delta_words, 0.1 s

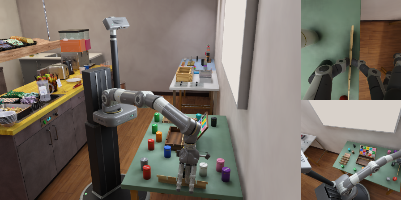R 172 819 1103, -3 99 -12, -28 -12 -95, 0, tips 0 -13 175, 30 121 160, 0 8 177, -30 119 162. Base. Camera 864, -1 33 95, 100 3 0

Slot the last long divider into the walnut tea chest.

R up 20 away 7 ccw 1t500520490i500492506m500470483r500493506
